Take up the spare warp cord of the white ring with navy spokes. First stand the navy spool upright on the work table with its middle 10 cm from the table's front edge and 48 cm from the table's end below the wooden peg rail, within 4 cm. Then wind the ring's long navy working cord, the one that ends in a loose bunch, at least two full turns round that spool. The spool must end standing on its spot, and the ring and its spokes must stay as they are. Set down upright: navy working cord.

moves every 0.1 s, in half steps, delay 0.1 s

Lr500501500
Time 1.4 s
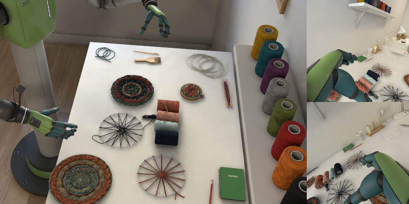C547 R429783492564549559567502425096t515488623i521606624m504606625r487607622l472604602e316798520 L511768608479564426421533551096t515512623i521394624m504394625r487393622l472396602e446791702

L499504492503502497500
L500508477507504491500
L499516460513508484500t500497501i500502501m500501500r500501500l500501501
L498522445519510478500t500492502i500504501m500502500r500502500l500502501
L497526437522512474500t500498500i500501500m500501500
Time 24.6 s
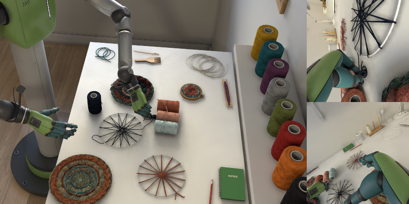C547 R429783492564549559567502425096t515488623i521606624m504606625r487607622l472604602e316798520 L510845554567575497504500600000t514457625i517447626m506456564r491459557l479460552e472782660

L496462500r500498499
L493452498l500499500
L493444498
L492442501
L494458500
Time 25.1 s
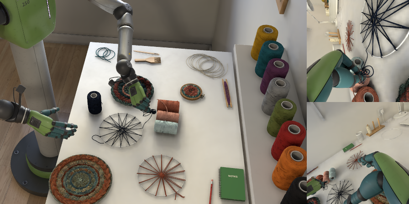C547 R429783492564549559567502425096t515488623i521606624m504606625r487607622l472604602e316798520 L508834554567574497504500600000t514457625i517447626m506455563r490457556l478458551e475778662

hold
L500498500
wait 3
Rm500497500
Ri498500500m500480498r500487501l500497502
Ri496500500m501453483r500460494l502476507
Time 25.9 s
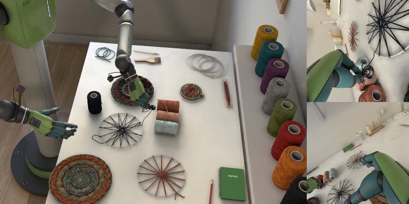C547 R429783492564549559567502425096t515488623i521606624m504606625r487607622l472604602e316798520 L508828554567575497504500600000t514457625i517447626m506455563r490457556l478458551e476776663

Ri495500500m502444459r502439468l506444494
Rm502460454r503448451l507438465
Ri498500500m501483466r502474452l504461454
Rr501495473l502489464
Rl501500487
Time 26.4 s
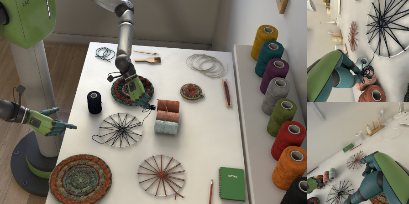C547 R429783492564549559567502425071t515488623i516604624m506544579r490540577l479538576e316798520 L508828554567575497504500600000t514457625i517447626m506455563r490457556l478458551e476776663

Rt500501500i499499500l501501494
R513506506500498500500t500506501i499493501r500500499
R532516516503494501500t500512501i500489501
R558530527505492502500t500515501i500486501
R576540535508488503500t500513500i500487500
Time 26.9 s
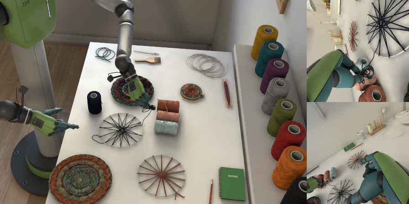C547 R432785494563549561568503427062t515494624i515598625m506543575r490540566l479539560e318799520 L507828554567575497504500600000t514457625i517447626m506455563r490457556l478458551e476776663

R586546540508486503500t500512500i500487500
R589546541508486503500t500514500i500488500
R589546541508488503500t500514500i500487500
R587546541506488504500t500511500i500488500
R588546543506486504500t500509500i500488500
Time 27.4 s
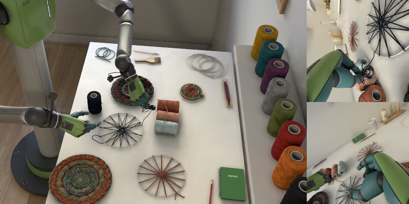C547 R454796505553546571577510437031t515515624i515578625m506543575r490540566l479539559e337802518 L508828554567574497504500600000t514457625i517447626m506455563r490457556l478458551e476776663

R589546541508486503500t500508500i500488500
R589546541508488503500t500509500i500490500
R587546541508488503500t500510500i500495500
R584546545508488503500t500504499i500495499
R583548547506488504500t500499500i500499500
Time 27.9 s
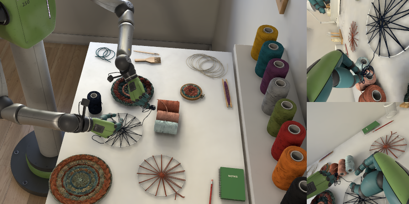C547 R478809517541541581584517449009t515529624i515562626m506543574r490540566l479539559e360802521 L508828554567574497504500600000t514457625i517447626m506455563r490457556l478458551e476776663

R572544547505490502500t500502500i500499500e570484516
R557538547503492503500t501510497i502490497m500501498r500500499l500500499e550480502
R540536547503494501500t500500501i500499500m500500499e530484495
R528534549t500501500i500499500m501500500r500500501l500500501e520494507
R521536550501498502500t500506498i500495498m500500499r500500499l500500499
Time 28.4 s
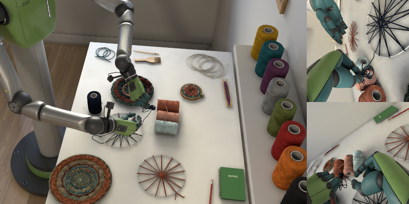C547 R496820530532538587588521458000t516536623i517555624m506544573r490540565l479539559e377798523 L508828554567574497504500600000t514457625i517447626m506455563r490457556l478458551e476776663

R518536553t499500500i499503501m500500501r500500501l500500501
R513522538
R505510518500500500500t500495502
Rt500498501
hold
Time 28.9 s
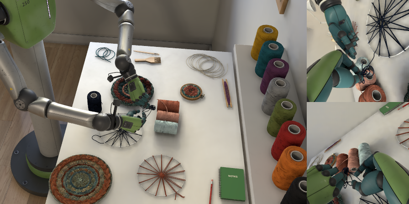C547 R500827541530538587589522459003t515533624i516560626m506543574r490540566l478539560e381799528 L507828554567574497504500600000t514457625i517447626m506455563r490457556l478458551e476776663

R499498498
hold
R500502504
R502504512
R503508518
R504510522
